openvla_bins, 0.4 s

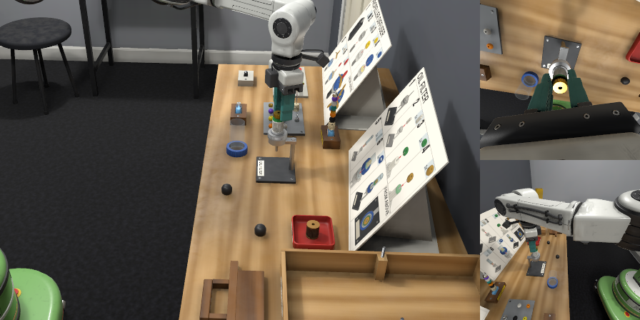R 104 -116 1397, -2 83 55, 35 53 -78, 28. Base. Camera 1652, 1 -83 -56

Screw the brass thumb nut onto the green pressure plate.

116 127 129 128 128 128 76 128 128 128
